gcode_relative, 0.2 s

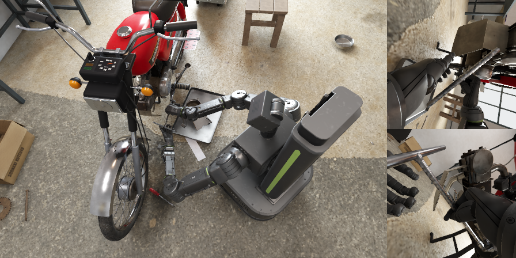R 653 175 236, 62 12 -78, 63 51 58, 0, tips 9 46 98, 18 24 96, 5 38 49, -8 36 47, -18 35 43. L 565 218 239, 36 -77 53, -80 3 59, 0, tips 54 -81 67, 20 -68 88, 4 -70 93, -11 -66 89, -26 -58 77. Base. Camera -157 516 1551, 40 -26 -88, -65 -76 -7

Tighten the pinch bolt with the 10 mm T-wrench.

T2 G91 G1 X-1.0 Y1.5 Z1.0 A-3.6 B4.4 C-0.1 S0.0
